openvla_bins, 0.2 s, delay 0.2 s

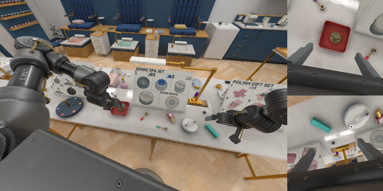R 404 140 543, 6 29 95, -97 -21 12, 110. L -189 62 657, 6 26 96, 99 9 -9, 110. Base. Head 20 48. Camera 671, 0 -67 -74

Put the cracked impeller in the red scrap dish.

128 128 128 128 128 128 255 128 128 128 128 128 128 255 128 128 128 128 128
